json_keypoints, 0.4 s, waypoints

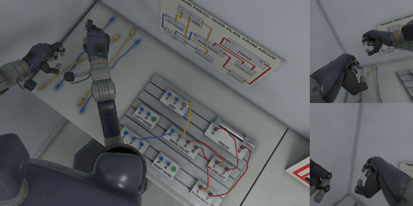R 526 -26 380, 63 49 -60, 75 -19 63, 14, tips 18 27 107, 18 67 108, 6 43 74, -10 41 66, -22 39 59. L 431 53 348, 15 -44 -89, -93 25 -28, 13, tips 17 -27 106, 17 -67 108, 7 -44 75, -10 -40 66, -22 -39 60. Base. Camera 118 -290 1237, 20 1 -98, 6 -100 0
{"right": {"points": [450.6, -84.8, 451.7, 513.8, -22.9, 368.9, 539.0, -29.3, 390.1], "thumb": [17.6, 26.7, 106.6], "index": [17.8, 67.0, 107.7], "middle": [6.4, 43.4, 74.1], "ring": [-10.0, 40.6, 65.8], "little": [-21.5, 39.1, 59.5]}, "left": {"points": [413.2, 106.0, 454.1, 416.1, 57.3, 343.2, 446.7, 49.2, 352.5], "thumb": [17.4, -27.3, 106.3], "index": [17.3, -67.0, 107.6], "middle": [6.6, -43.6, 74.6], "ring": [-10.3, -39.9, 66.2], "little": [-21.7, -39.1, 59.6]}, "base": [0.0, 0.0, 0.000]}

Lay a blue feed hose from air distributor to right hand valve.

{"right": {"points": [527.1, -118.5, 416.2, 582.1, -85.8, 313.4, 608.2, -81.4, 334.2], "index": [17.8, 66.9, 107.6], "middle": [6.1, 43.5, 74.2], "ring": [-10.1, 40.7, 65.5], "little": [-20.7, 39.0, 59.3]}, "left": {"points": [451.8, 67.9, 389.6, 446.0, 41.3, 271.5, 479.1, 43.3, 274.2], "thumb": [17.4, -27.2, 106.3], "index": [17.0, -67.2, 107.9], "middle": [6.6, -43.7, 74.7], "ring": [-10.4, -39.9, 66.4], "little": [-21.4, -39.1, 59.8]}, "base": [0.1, 0.1, 0.000]}
